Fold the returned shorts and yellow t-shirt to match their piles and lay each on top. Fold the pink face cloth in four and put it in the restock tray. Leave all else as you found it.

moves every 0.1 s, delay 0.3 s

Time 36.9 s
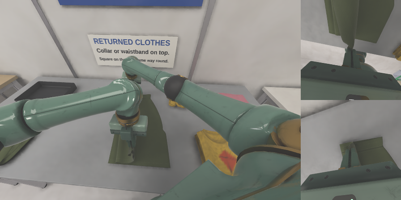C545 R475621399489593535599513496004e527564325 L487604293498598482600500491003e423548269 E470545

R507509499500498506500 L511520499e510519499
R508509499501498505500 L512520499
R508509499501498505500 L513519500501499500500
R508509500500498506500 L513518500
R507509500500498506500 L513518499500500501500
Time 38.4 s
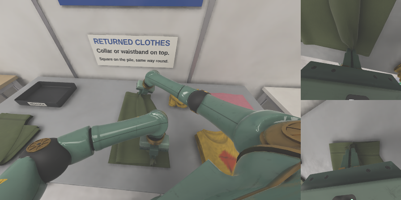C545 R487636399459585534591541509004e552580324 L506635293495598483600504492003e445569269 E470545

R501500500500500501500
hold
hold
R503500499500500500536 L502500499500500500537
R506500499 L503500499499500499500
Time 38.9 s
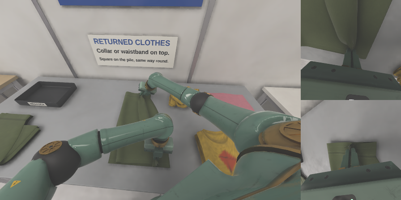C545 R489638399455583534589544510004e555581323 L510638293494598483600505492003e450571268 E470545

R510500499 L506500500499500497500
R512499498 L507499500499500496500
R515500498500500499500 L509499500500499495500
R516500498500500498500 L511498499500499495500
R516498498499501498500 L513497499500499494500
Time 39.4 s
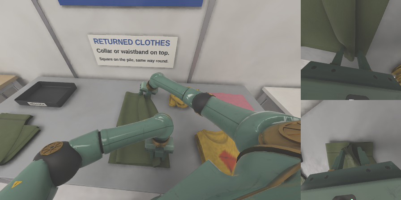C545 R491638399455583534589544510040e557582323 L511638293497598482600502492040e451572268 E470545

R516497498499501498500 L514497499500499493500
R515497498500501498500 L512496499499499493500
R514496498500501497500 L510495499499498493500
R512495498500501497500 L508495500500499495500
R510494498500501497500 L506495500500499496500
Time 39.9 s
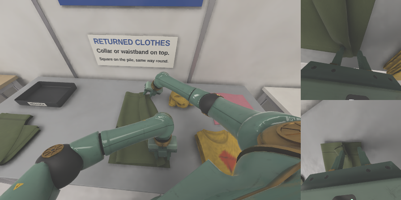C545 R500637398458584534591541509040e564582322 L517637293507598482599492494040e451574267 E470545

R509493498500501496500 L505493500500499497500
R508491497499501496500 L504491500500499497500
R508490497499501497500 L503489500500500498500e498500500
R509488497500501497500 L503488500500500498500
R507487496500501496500 L503487500500500497500
